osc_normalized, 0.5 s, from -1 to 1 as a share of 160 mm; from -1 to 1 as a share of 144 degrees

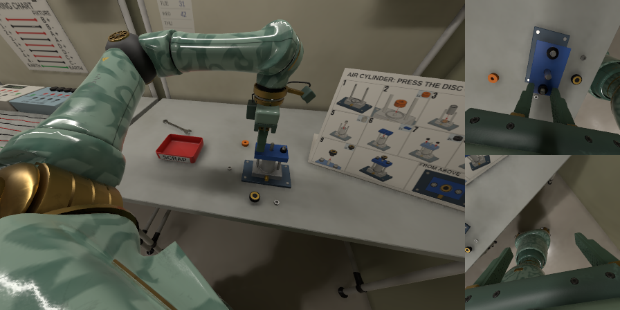R 464 -227 263, 0 0 -100, 0 -100 0, 110. L 479 216 126, -1 0 -100, -85 -52 1, 30. Base. Head 42 44. Camera 182 55 396, 54 48 -69, 67 -75 0

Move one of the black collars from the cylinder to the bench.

[0.000, 0.000, 0.000, 0.000, 0.000, 0.000, -1.00, -0.005, 0.002, -0.027, 0.000, 0.000, 0.000, 0.46, 0.000, 0.000, 0.000, 0.000, 0.000]
